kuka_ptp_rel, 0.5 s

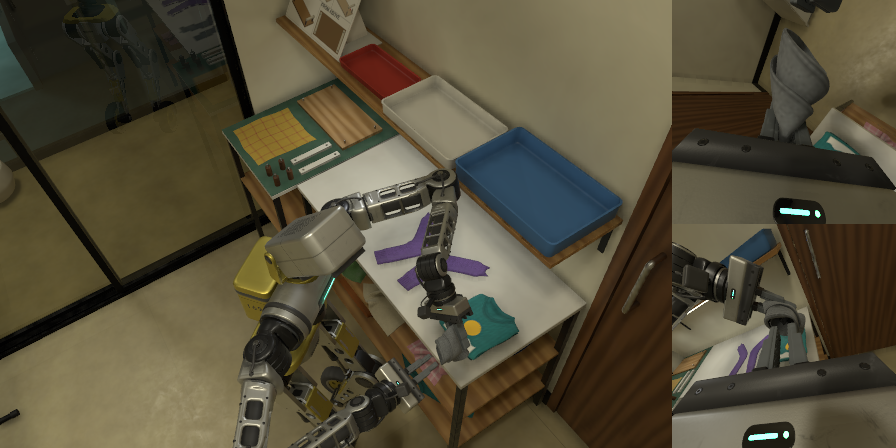R joints 109 74 -117 136 142 0 140, 399 -85 1093, 47 86 -17, 83 -50 -26, 12. L joints 100 35 -87 118 -109 65 -25, 455 6 1066, 50 -42 -76, -72 27 -63, 13. Torso joints 400. Base. Camera 549 -681 2331, -32 57 -76, 92 38 -11

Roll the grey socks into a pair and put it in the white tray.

L: GRIP(7.2)
SET_base({forward 0.0, left 0.0, turn_left 3.90})
